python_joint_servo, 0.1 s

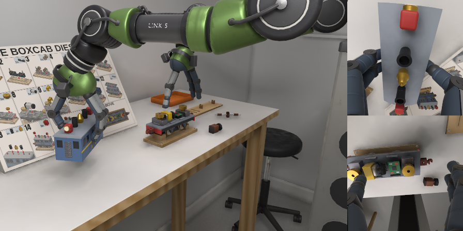R joints -23 -11 102 37 -76 110, 369 -27 109, 0 0 -100, -2 -100 0, 126, tips 0 -75 145, 12 74 147, -12 74 147. L joints 13 -17 106 -16 -53 -155, 392 319 96, -3 -1 -100, 84 55 -3, 49, tips 0 32 144, 12 -34 147, -12 -34 146. Torso joints 843. Base. Camera -166 697 351, 58 -75 -31, -79 -62 2
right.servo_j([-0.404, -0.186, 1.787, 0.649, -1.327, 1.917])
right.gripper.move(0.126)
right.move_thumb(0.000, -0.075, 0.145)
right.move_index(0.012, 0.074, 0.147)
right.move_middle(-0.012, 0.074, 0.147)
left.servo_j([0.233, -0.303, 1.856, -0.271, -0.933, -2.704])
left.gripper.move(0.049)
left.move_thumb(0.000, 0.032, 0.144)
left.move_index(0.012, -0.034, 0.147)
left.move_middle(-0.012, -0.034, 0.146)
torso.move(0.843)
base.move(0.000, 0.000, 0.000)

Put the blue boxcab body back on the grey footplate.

right.servo_j([-0.403, -0.184, 1.785, 0.649, -1.327, 1.917])
left.servo_j([0.097, -0.387, 1.982, -0.210, -0.956, -2.794])
left.gripper.move(0.034)
left.move_thumb(0.000, -0.006, 0.128)
left.move_index(0.012, 0.000, 0.136)
left.move_middle(-0.012, -0.001, 0.135)
